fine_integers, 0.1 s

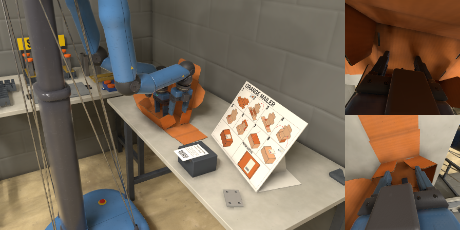R 415 -115 93, -6 17 -98, -100 1 6, 67. L 419 41 15, 1 0 -100, 0 -100 0, 70. Base. Camera -345 -1199 725, 50 74 -44, 84 -55 3
41506,-11535,9288,-21482,21714,2553,6688,41853,4098,1476,31410,-70,117,6974,0,0,0

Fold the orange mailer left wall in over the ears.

41741,-11534,7867,-21503,21754,2724,6395,41749,4218,179,31391,-70,22,6976,1,2,-1
